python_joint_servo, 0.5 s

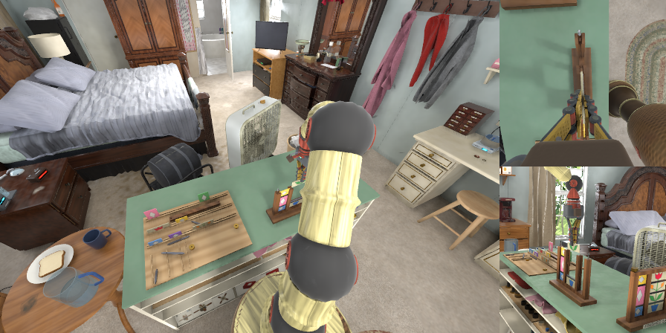R joints 52 11 25 92 -5 50 57, 377 -463 262, -2 -8 -100, -96 26 0, 3. Torso joints 293. Base. Camera 40 135 950, 56 -45 -69, -63 -78 0
arm.servo_j([0.900, 0.197, 0.429, 1.601, -0.083, 0.866, 0.990])
arm.gripper.move(0.003)
torso.move(0.293)
base.move(0.000, 0.000, 0.000)

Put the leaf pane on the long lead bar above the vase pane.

arm.servo_j([0.912, 0.210, 0.433, 1.597, -0.045, 0.862, 0.955])
arm.gripper.move(0.000)
